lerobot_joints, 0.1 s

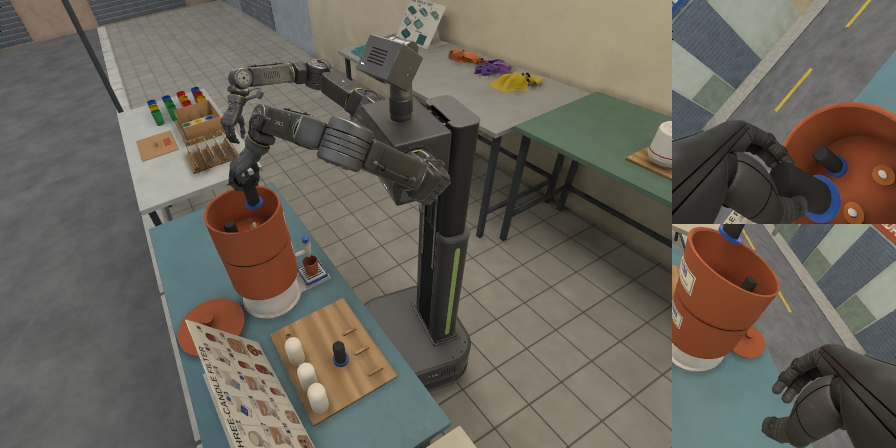R joints 123 72 -110 90 117 -69 -29, 520 -360 1185, 0 0 -100, 71 71 0, 22, tips 13 22 105, 20 57 105, 5 56 105, -8 34 56, -18 33 50. L joints 135 19 -113 100 94 -70 80, 516 13 1232, 0 1 -100, -100 -3 0, 29, tips 13 -19 104, 20 -60 105, 5 -61 105, -9 -35 47, -18 -35 43. Torso joints 781. Base. Camera 456 964 1858, -13 -74 -66, -96 27 -11
{"right_j1.pos": 123.0, "right_j2.pos": 71.8, "right_j3.pos": -109.9, "right_j4.pos": 89.9, "right_j5.pos": 117.3, "right_j6.pos": -69.0, "right_j7.pos": -29.2, "right_grip.pos": 27, "right_thumb_x.pos": 12.6, "right_thumb_y.pos": 21.8, "right_thumb_z.pos": 104.9, "right_index_x.pos": 20.2, "right_index_y.pos": 56.7, "right_index_z.pos": 105.0, "right_middle_x.pos": 5.1, "right_middle_y.pos": 56.3, "right_middle_z.pos": 105.0, "right_ring_x.pos": -8.2, "right_ring_y.pos": 34.1, "right_ring_z.pos": 55.6, "right_little_x.pos": -18.0, "right_little_y.pos": 32.5, "right_little_z.pos": 50.1, "left_j1.pos": 135.3, "left_j2.pos": 18.7, "left_j3.pos": -113.3, "left_j4.pos": 100.4, "left_j5.pos": 94.2, "left_j6.pos": -69.8, "left_j7.pos": 80.1, "left_grip.pos": 36, "left_thumb_x.pos": 13.0, "left_thumb_y.pos": -18.6, "left_thumb_z.pos": 104.1, "left_index_x.pos": 19.5, "left_index_y.pos": -59.8, "left_index_z.pos": 104.8, "left_middle_x.pos": 4.9, "left_middle_y.pos": -60.7, "left_middle_z.pos": 105.0, "left_ring_x.pos": -8.5, "left_ring_y.pos": -35.1, "left_ring_z.pos": 46.9, "left_little_x.pos": -18.3, "left_little_y.pos": -34.6, "left_little_z.pos": 42.8, "t1.pos": 781.5, "forward.pos": 0.0, "left.pos": 0.0, "turn_left.pos": 0.0}

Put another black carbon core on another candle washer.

{"right_j1.pos": 123.0, "right_j2.pos": 71.8, "right_j3.pos": -109.9, "right_j4.pos": 90.0, "right_j5.pos": 117.3, "right_j6.pos": -69.0, "right_j7.pos": -29.1, "right_grip.pos": 28, "right_thumb_x.pos": 12.6, "right_thumb_y.pos": 21.1, "right_thumb_z.pos": 104.2, "right_index_x.pos": 20.2, "right_index_y.pos": 56.5, "right_index_z.pos": 105.0, "right_middle_x.pos": 5.1, "right_middle_y.pos": 56.3, "right_middle_z.pos": 105.0, "right_ring_x.pos": -8.3, "right_ring_y.pos": 33.8, "right_ring_z.pos": 55.2, "right_little_x.pos": -17.7, "right_little_y.pos": 32.6, "right_little_z.pos": 49.4, "left_j1.pos": 132.5, "left_j2.pos": 4.4, "left_j3.pos": -113.9, "left_j4.pos": 86.8, "left_j5.pos": 96.2, "left_j6.pos": -72.9, "left_j7.pos": 87.5, "left_grip.pos": 17, "left_thumb_x.pos": 14.0, "left_thumb_y.pos": -34.0, "left_thumb_z.pos": 100.3, "left_index_x.pos": 18.6, "left_index_y.pos": -51.9, "left_index_z.pos": 103.0, "left_middle_x.pos": 5.4, "left_middle_y.pos": -50.7, "left_middle_z.pos": 101.9, "left_ring_x.pos": -8.7, "left_ring_y.pos": -34.9, "left_ring_z.pos": 47.1, "left_little_x.pos": -18.0, "left_little_y.pos": -34.6, "left_little_z.pos": 42.7, "t1.pos": 782.1, "forward.pos": 0.0, "left.pos": 0.0, "turn_left.pos": 0.0}
